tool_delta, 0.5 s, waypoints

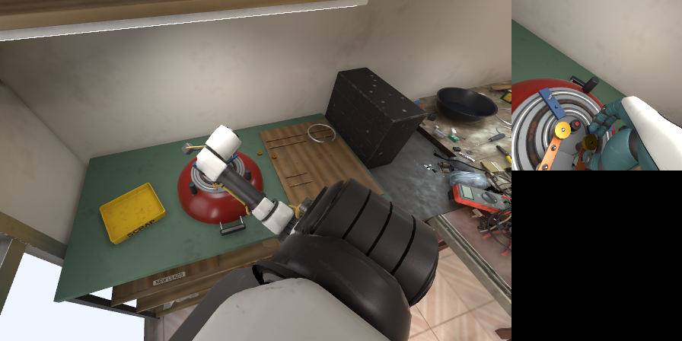R -117 581 507, -1 100 0, -17 0 99, 28, tips 15 25 124, 24 68 125, 6 68 125, -10 40 64, -22 39 59. Base. Head -51 51. Camera 732, 0 78 63, 100 0 0

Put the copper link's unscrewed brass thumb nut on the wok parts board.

R501501506500499613499t500500500i500500500m500499500r500500502l501500500 B500500500
